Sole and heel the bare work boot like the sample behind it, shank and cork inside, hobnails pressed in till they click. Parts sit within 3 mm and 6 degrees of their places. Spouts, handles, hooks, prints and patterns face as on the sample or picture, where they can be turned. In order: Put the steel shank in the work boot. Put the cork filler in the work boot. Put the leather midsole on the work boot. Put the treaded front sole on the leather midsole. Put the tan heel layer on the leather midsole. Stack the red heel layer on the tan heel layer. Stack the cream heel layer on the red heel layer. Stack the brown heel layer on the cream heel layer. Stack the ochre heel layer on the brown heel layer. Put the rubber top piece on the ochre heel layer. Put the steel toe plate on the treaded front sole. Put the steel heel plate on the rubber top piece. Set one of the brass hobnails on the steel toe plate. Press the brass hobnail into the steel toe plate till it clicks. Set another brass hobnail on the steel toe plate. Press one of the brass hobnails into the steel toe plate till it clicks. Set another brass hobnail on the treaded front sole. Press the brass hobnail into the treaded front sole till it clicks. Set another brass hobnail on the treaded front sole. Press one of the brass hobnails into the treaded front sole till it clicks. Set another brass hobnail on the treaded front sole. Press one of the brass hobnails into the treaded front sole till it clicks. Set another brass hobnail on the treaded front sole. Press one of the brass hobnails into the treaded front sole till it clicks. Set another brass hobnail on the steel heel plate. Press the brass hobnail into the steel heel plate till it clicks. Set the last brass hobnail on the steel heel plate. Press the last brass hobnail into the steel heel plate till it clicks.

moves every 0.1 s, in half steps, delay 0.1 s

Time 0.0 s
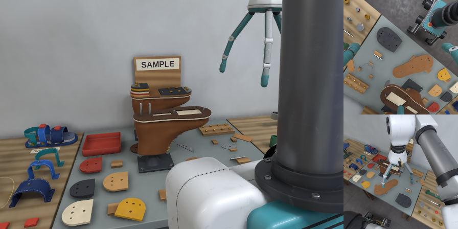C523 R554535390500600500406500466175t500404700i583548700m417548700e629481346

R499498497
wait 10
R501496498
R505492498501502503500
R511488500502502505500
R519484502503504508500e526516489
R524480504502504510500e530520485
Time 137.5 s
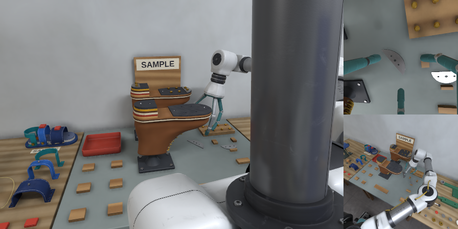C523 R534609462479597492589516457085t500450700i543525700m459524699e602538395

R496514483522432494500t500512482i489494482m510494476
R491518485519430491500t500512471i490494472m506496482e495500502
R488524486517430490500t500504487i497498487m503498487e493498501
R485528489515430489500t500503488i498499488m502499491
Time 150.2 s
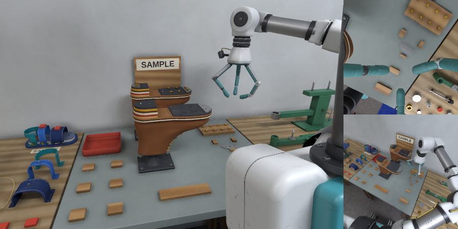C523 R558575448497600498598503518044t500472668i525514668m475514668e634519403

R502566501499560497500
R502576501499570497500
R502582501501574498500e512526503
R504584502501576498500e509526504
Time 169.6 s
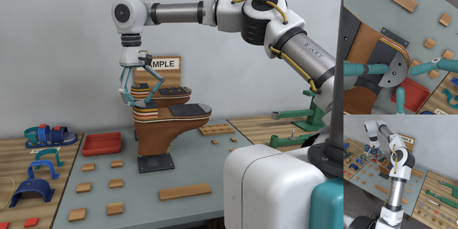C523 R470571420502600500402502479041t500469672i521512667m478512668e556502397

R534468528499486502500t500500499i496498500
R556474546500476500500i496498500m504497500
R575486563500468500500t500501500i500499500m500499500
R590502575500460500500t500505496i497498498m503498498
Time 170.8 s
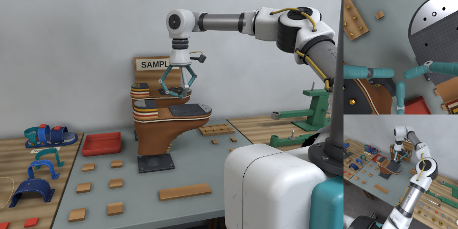C523 R509577454501600500431500428018t500482667i512507667m488507667e585509409

R596558571500456500500m499501500
R595562569500456500500t500502500
R593564568500458500500
R593564568500458500500
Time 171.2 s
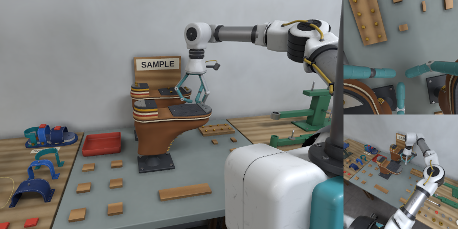C523 R525587466500600500452500412019t500484668i514508667m486508667e596516412

R593566568502460501500
R593564568502460501500e534544512
R591566567502460501500
R590566569501462498500
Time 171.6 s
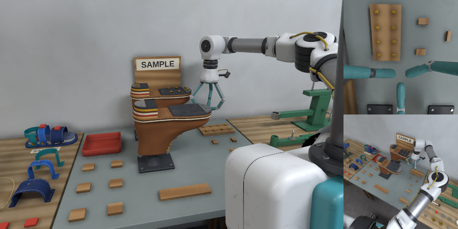C523 R541599478500600500474500404019t500484667i514508667m486508667e604524414

R589566571501462498500
R587568570503464499500
R584568569502466501500
R573568559502470501500
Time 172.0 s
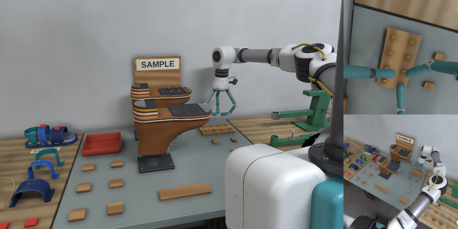C523 R556611491500600500495500400019t500484667i514508667m486508667e606532416

R560564548502474501500
R539554530503482499500
R522540516
R509524504501496498500
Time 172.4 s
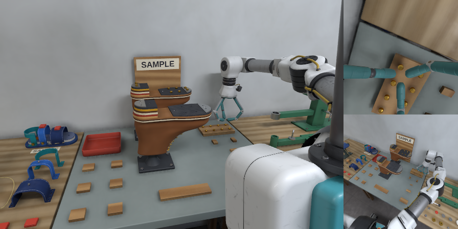C523 R566622499500600500509500400019t500484667i514508667m486508667e606541418

hold
hold
hold
hold
hold
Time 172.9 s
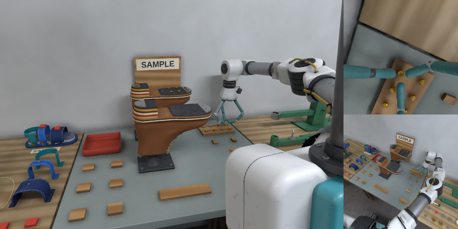C523 R566624500500600500510500401019t500484667i514508667m486508667e605543418

hold
hold
R498494495
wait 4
R499510497
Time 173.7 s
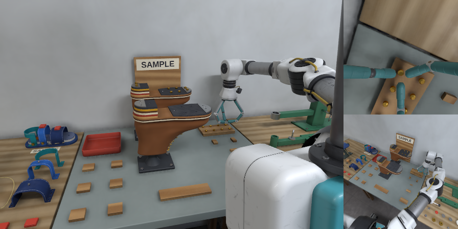C523 R566624499500600500510500401019t500484667i514508667m486508667e605543418

R501522498
R501526498
R501518498
R499508497
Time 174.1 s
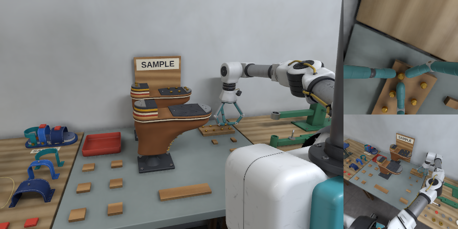C523 R566627500500600500510500401019t500484667i514508667m486508667e605545418

hold
hold
R500500496
Rt500505500i496498500m504498500
R500498496
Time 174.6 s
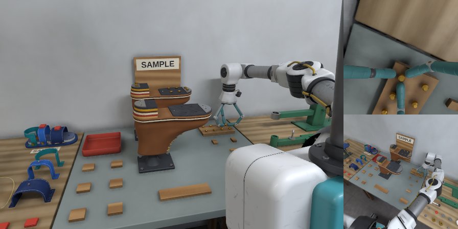C523 R566628500500600500510500401019t500484667i514508667m486508667e605545419

Rt500505500i496498500m504497500
Rt500504500i496498500m504497500
Rt500500501i499500499m501500499
Rt500501499i497498498m503499498
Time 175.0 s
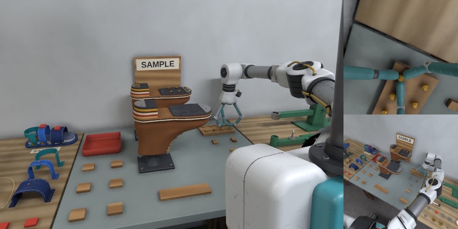C523 R566628500500600500510500401009t500490667i510506668m490506668e605545419

hold
hold
hold
R500490496
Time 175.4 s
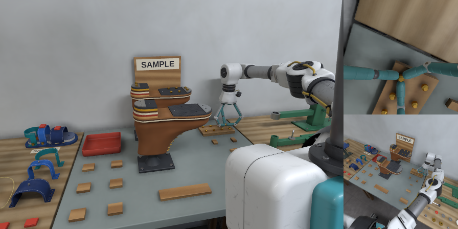C523 R566629500500600500510500401009t500490667i509505667m490506667e605545419

R500482496
R498472495
R496464489
R489454480
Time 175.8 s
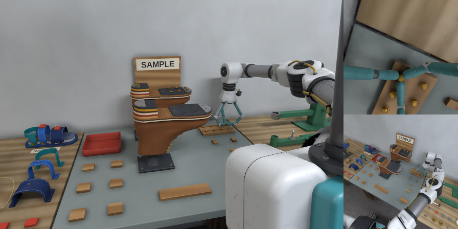C523 R566627500500600500510500401009t500490667i509505667m490506667e605544418

R481446468
R469434450
R461424433
R452418419e532442481
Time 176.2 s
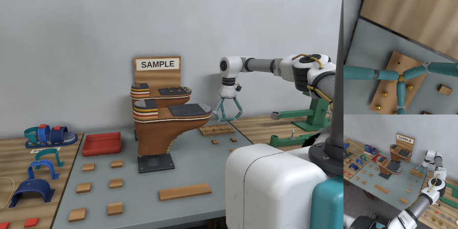C523 R564619496500600500510500401009t500490667i509505667m490506667e608539417

R447414410
R442414406
R441416405
R442416406
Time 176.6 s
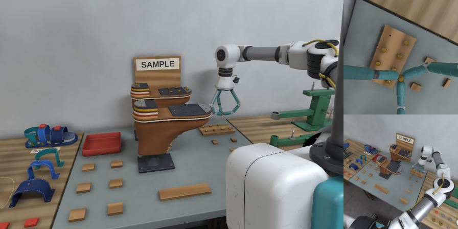C523 R555605482500600501510501401009t500490667i509505667m490506667e614528414

R442416406
R441416405
R440418402
R440420402e492456483
